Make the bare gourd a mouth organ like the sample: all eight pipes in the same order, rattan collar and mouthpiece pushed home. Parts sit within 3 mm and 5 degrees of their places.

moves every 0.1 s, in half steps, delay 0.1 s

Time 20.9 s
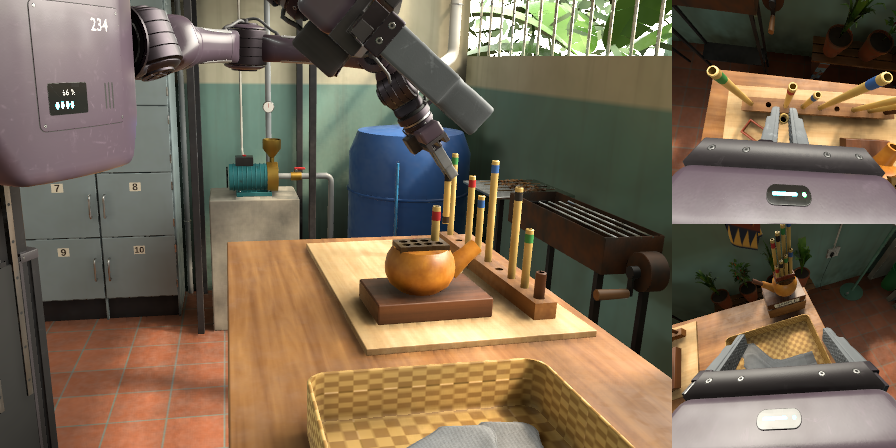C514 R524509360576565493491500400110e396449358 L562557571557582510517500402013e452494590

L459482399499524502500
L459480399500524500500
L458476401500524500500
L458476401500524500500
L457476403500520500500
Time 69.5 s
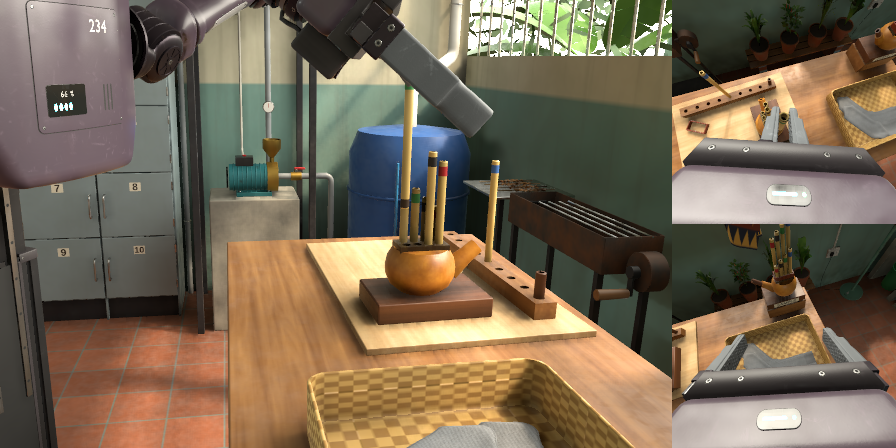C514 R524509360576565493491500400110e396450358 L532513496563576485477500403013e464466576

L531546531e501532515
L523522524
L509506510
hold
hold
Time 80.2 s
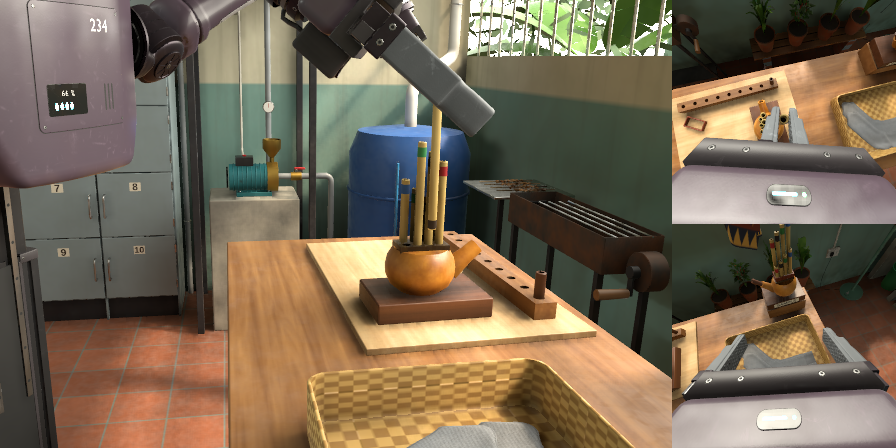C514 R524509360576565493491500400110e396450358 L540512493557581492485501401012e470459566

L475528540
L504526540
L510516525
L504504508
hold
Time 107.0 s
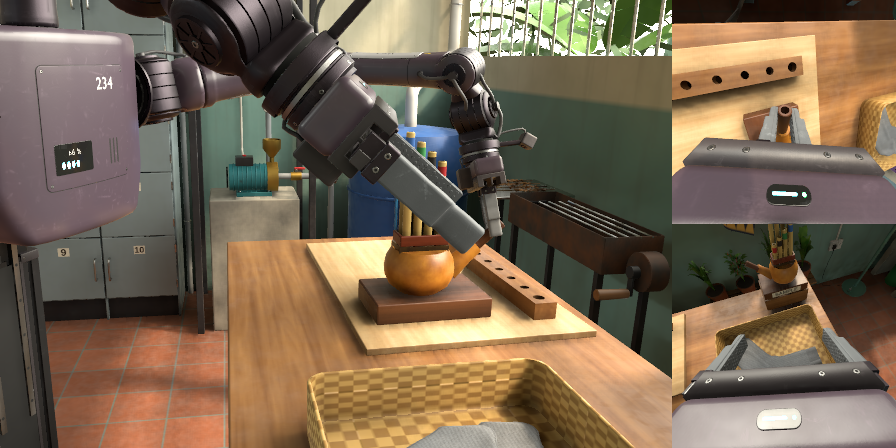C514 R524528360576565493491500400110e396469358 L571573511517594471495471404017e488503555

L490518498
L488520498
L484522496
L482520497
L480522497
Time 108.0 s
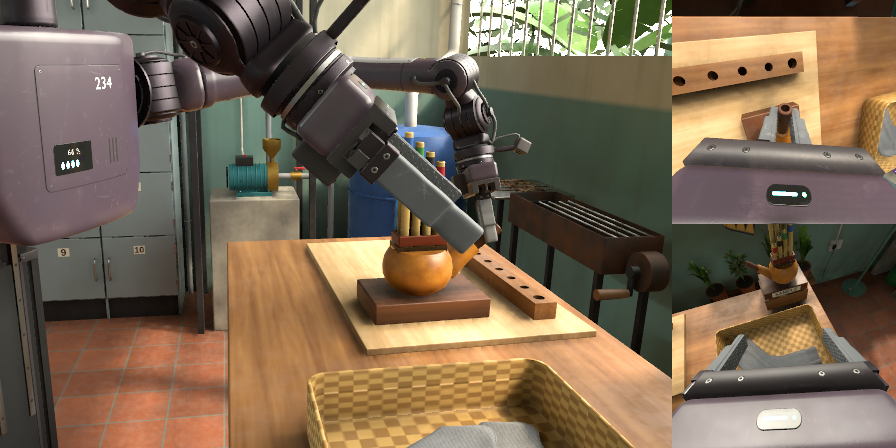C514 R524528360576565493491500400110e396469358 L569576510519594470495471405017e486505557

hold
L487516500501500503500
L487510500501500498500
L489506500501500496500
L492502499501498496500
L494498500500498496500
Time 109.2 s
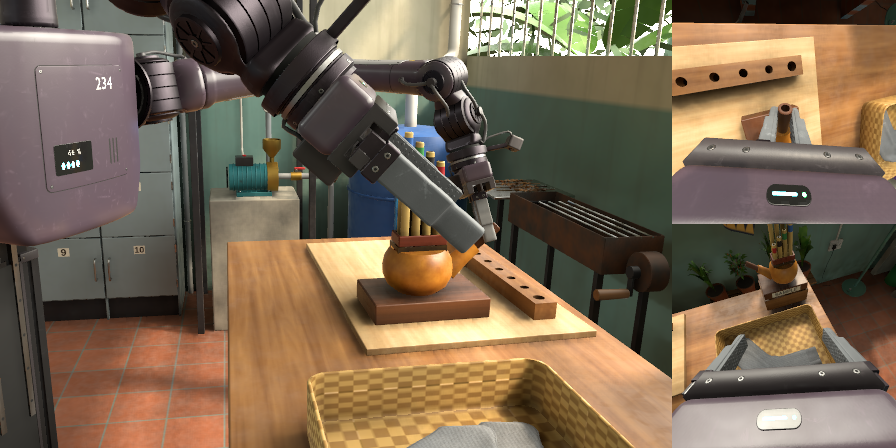C514 R524528360576565493491500400110e396469358 L569575510525592470494471404017e483506563

R493496491501502498500
R488492481
R481490471499504497500e490500498
R476488461500508496500e484498498
R472486455501510496500e479502494
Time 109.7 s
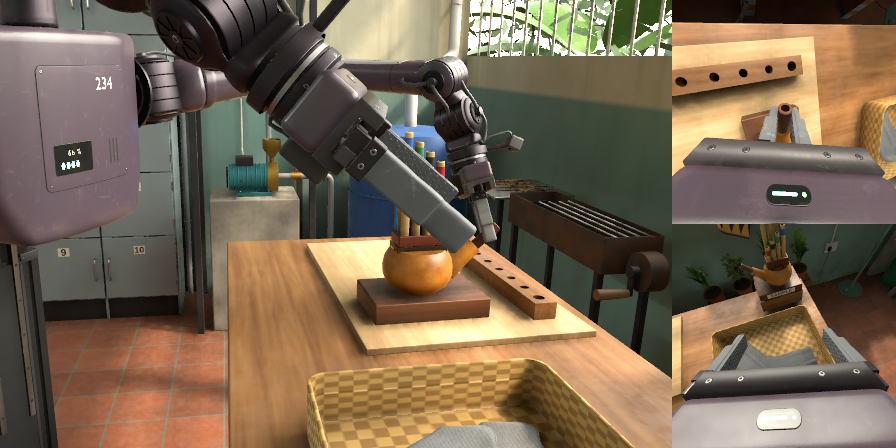C514 R521526355577563491489500401110e393469357 L569575510525592470494471405017e483506563

R466484447501512496500e473506492
R462486441502512494500e469508493
R457488439504512495500e463512490
R451490437507514494500e459516489
R447494437507514494500e457518490
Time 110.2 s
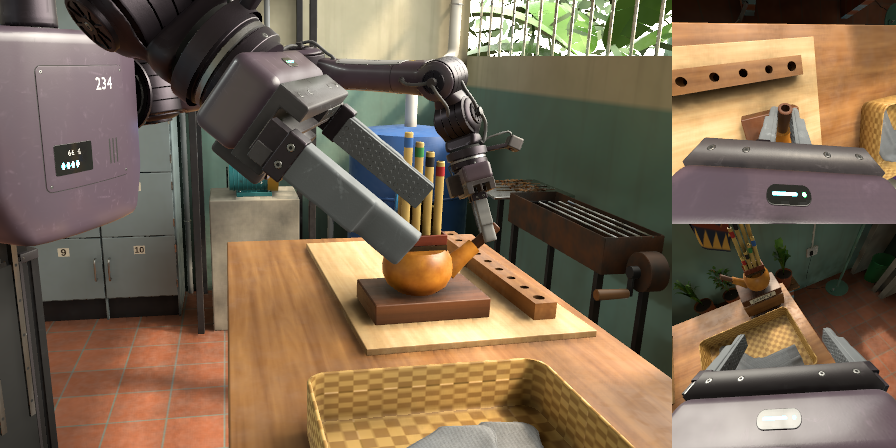C514 R512523340578560484478504403110e382471354 L569575510525592470494471405017e483506563

R446498439507514494500e455522490
R444504445509514493500e456530488
R445512452514514492500e454538487
R448520461515512493500e458544486
R455526472516510491500e463548486
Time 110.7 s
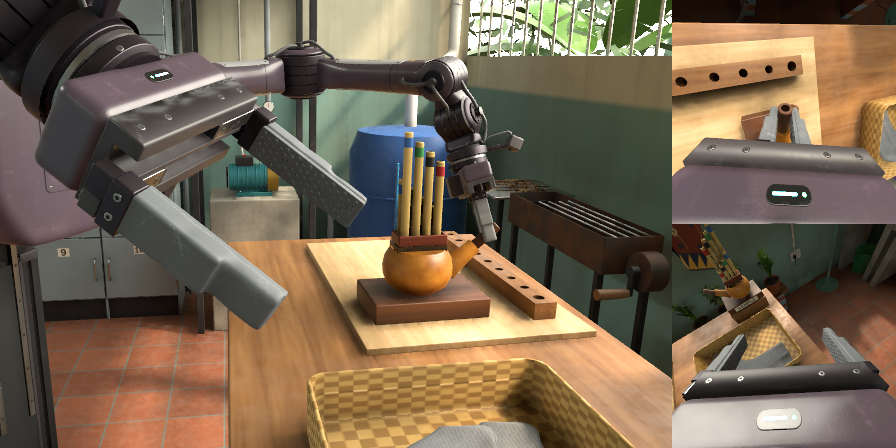C514 R497524324580557480466515407110e368480351 L569575510525592470494471405017e483506563

R464534487516506491500e467554486
R474540501518502492500
R485542518521500491500
R497542535521496491500e490572486
R511540555521492491500e504578484
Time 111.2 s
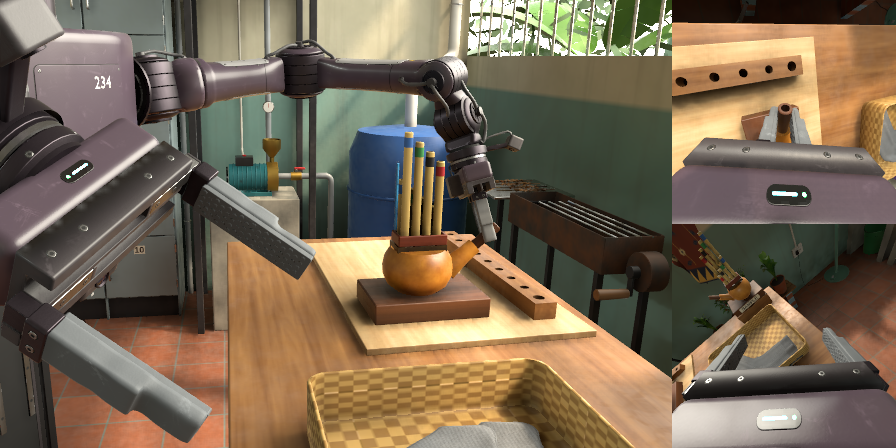C514 R491535324584553487465535413110e358495347 L569575510525592470494471404017e483506563

R523538575521486491500e513580483
R533532594521482491500
R542522612519478490500e540580485
R547514626516474491500e552574487
R550502640512472492500e564562490
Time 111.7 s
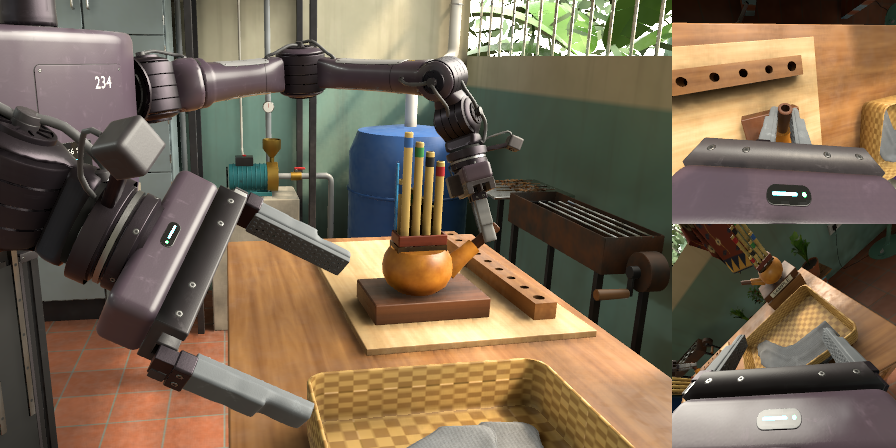C514 R502544352588545514485554417110e365518343 L569575510525592471494471404017e483506563

R546492650509470493500e571552492
R540488656507468494500e579538495
R530484659504468495500e582524499
R520482657501468498500e583512501
R509486653496468499500e584498504
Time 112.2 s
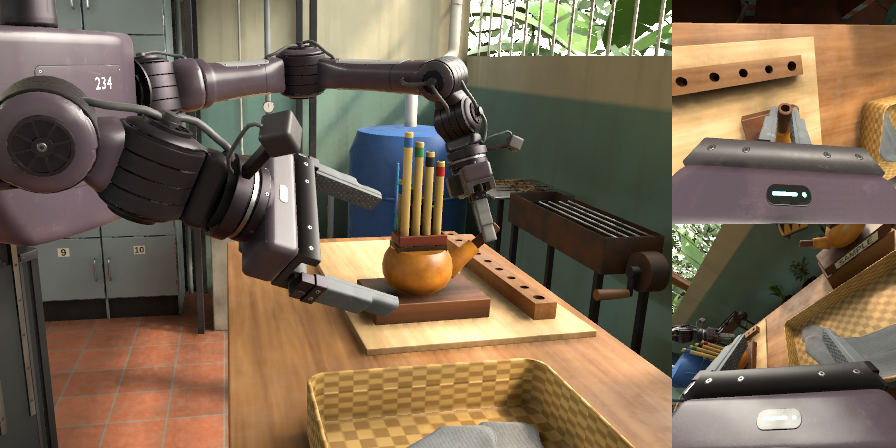C514 R512541391583539539510559420110e381526342 L569575510525592471494471404017e483506563

R500488647492470499500e585490508
R491492640489470500500e583482512
R481498630487472501500e578470514
R475504619483474500500e571462516
R469508606480474501500e566454518
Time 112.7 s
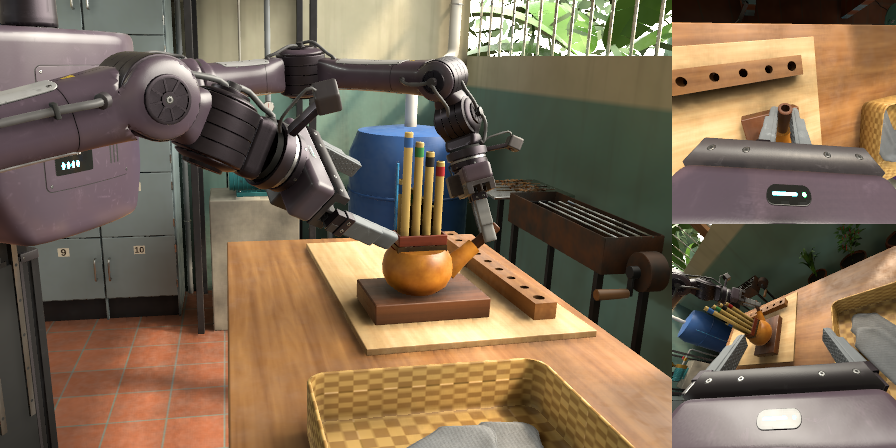C514 R511540430569545557533551420110e402522344 L569575510525592470494471405017e483506563

R466516590478476502500e561450521
R464522574476480502500e551446523
R464524563475482499500e548446526
R465528549475484499500e540450525
R468528535475486499500e531448525
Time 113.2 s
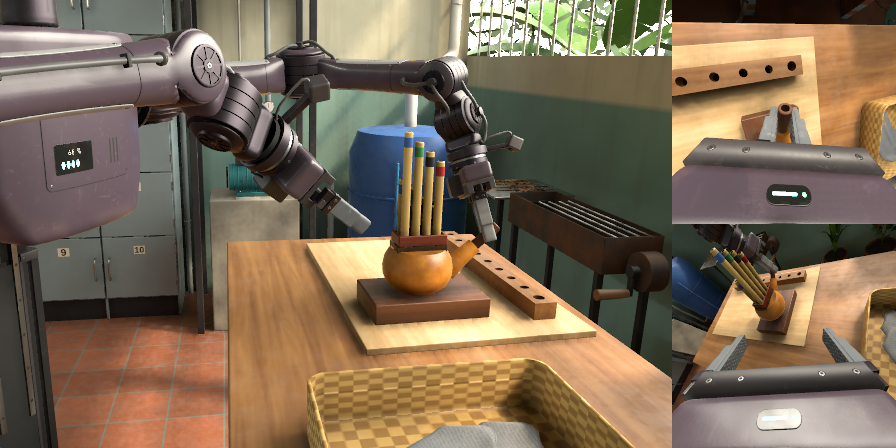C514 R502546453557558558549532419110e418508350 L569575510525592470494471405017e483506563

R472530524475488499500e528448528
R476530512477490500500e524452528
R479528505477492500500e519456524
R481524499479494499500e515462523
R482520496481496499500e511464521
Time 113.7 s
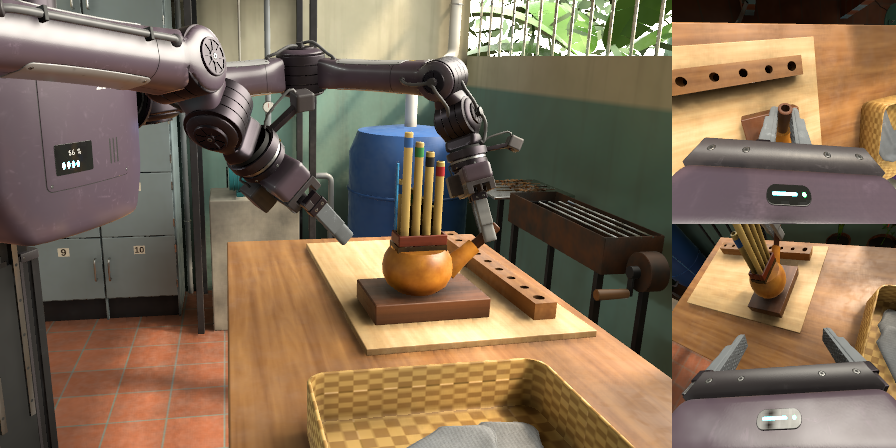C514 R496554457552570548557513419110e425494357 L569575510525592470494471405017e483506563

R486518493483496500500e509468521
R490514492485498499500e508474518
R493512491490498498500e505480515
R494508493492498499500
R494504493494500500500
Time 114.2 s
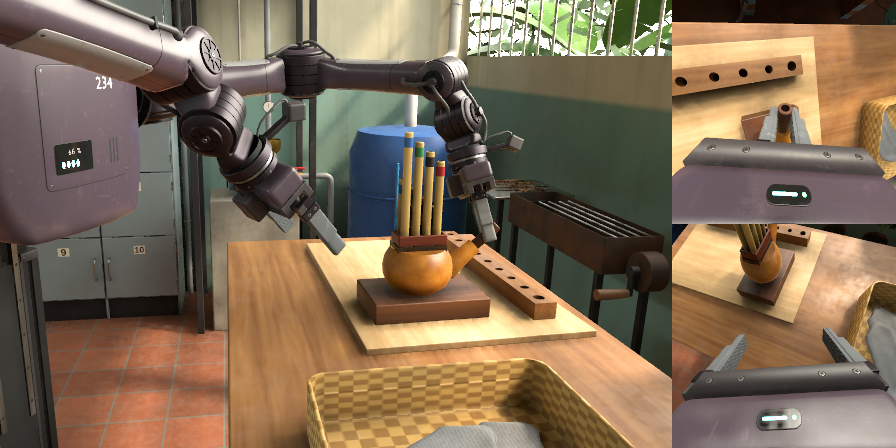C514 R494559455552576539560501420110e427485363 L569575510525592470494471405017e483506563

hold
hold
hold
R514510520500500500460
R531524542500500500460e548510542
R542532554500498500460e557514553
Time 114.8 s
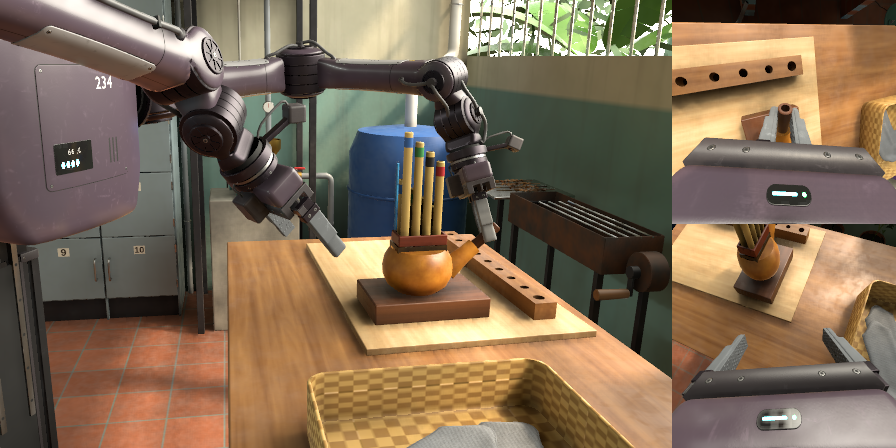C514 R496561458552577538559500419110e432485368 L569575510525592470494471405017e483506563

R543532557e556518555
R543532557501500498460e554522556
R543534557501500498460e550526559
R544536555500500500460e546530560
R542536554500500500460e541534560
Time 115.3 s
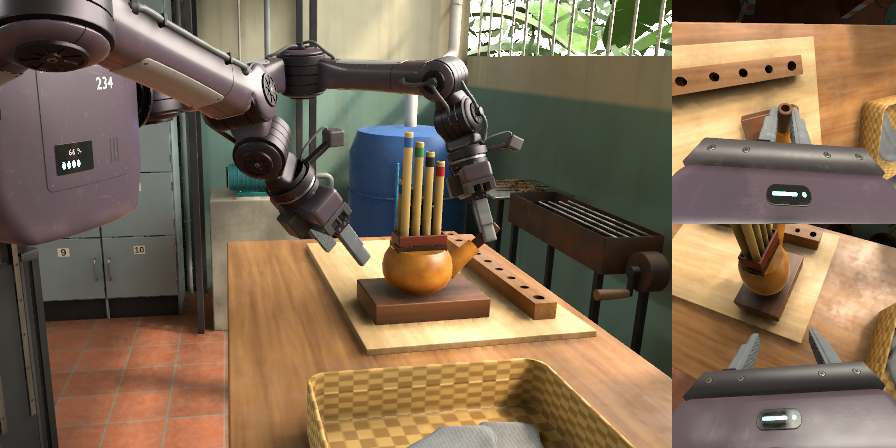C514 R507570472551577538560500420063e444490381 L569575510525592470494471405017e483506563

R536536547501500498460e533530555
R530538539501500498466
R528540534
R525542531
R520542527
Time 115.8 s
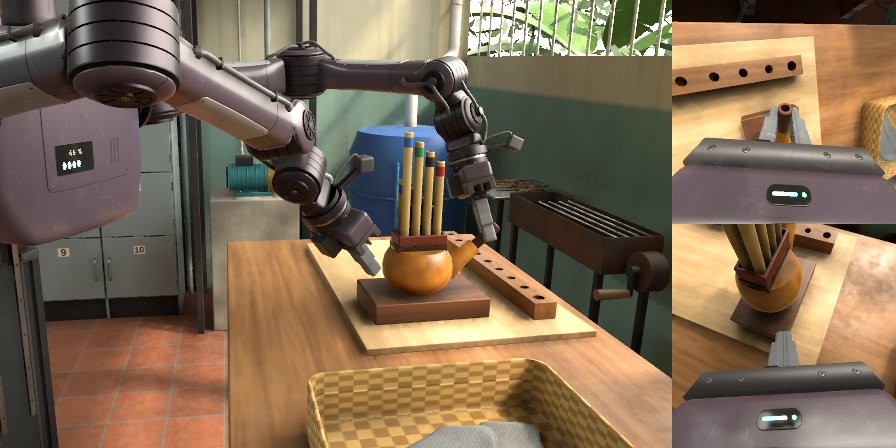C514 R518582485551577538560500420000e453498395 L569575510525592470494471405017e483506563

R514540520
R507538511e509528522
R500534504e506520517
R500526500
R499516502
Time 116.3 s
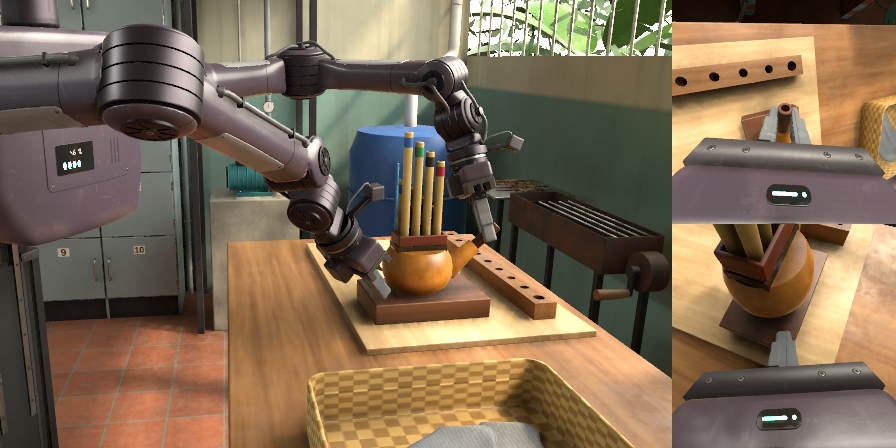C514 R522593490551577538560500420000e456506402 L569575510525592470494471405017e483506563

R498512499
hold
hold
L494502498
L491506496500500504500
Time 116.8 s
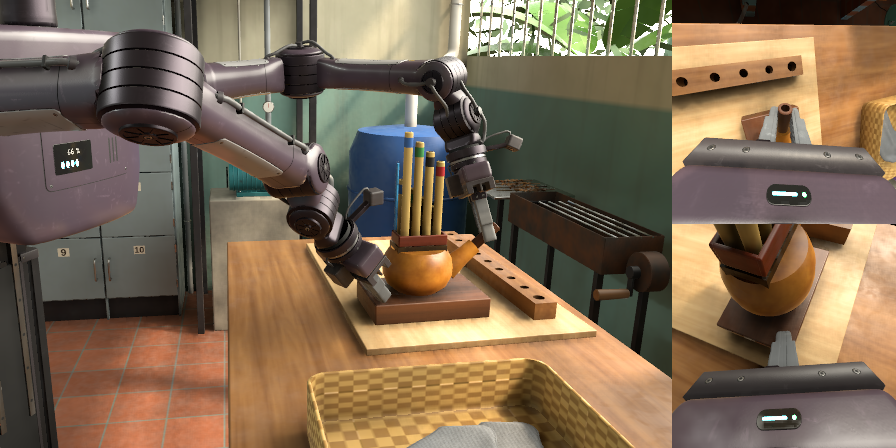C514 R522594490552576539560500420000e456507402 L569575510526592470494471404017e483506563

L488510498
L484512496500502504500
L482514496
L484514496
L484514496
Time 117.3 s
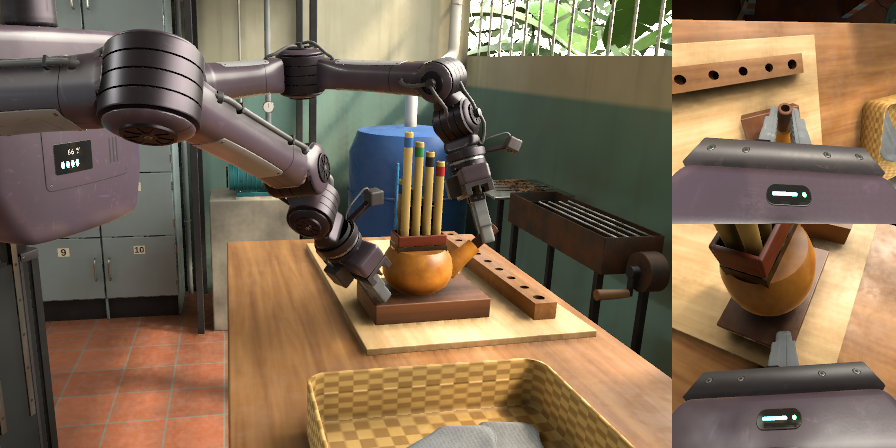C514 R522594490552576539560500420000e456507402 L568576510525592470494471405017e483506563

L484514496
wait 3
L484514496500502504500
hold
hold
L488510498
L492506499501500503500
L494502500500500500500
L496498500
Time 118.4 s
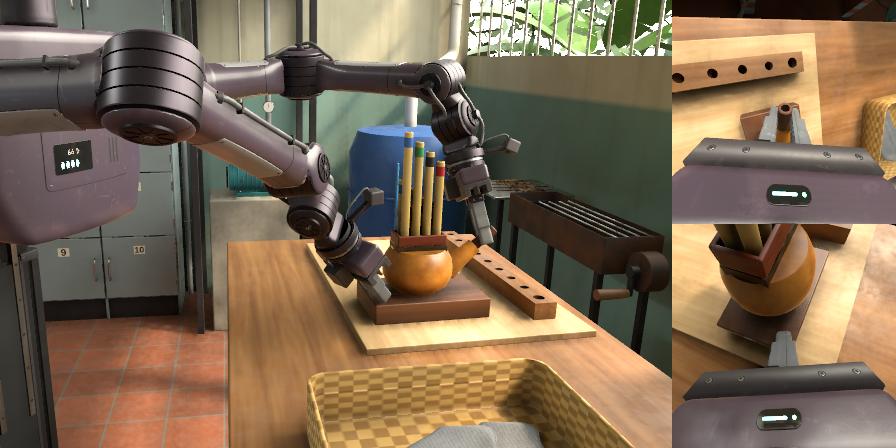C514 R522594490552576539560500420000e456507402 L567576510525592470495471405017e483506563

hold
L496496499
hold
hold
L496498499502500501517
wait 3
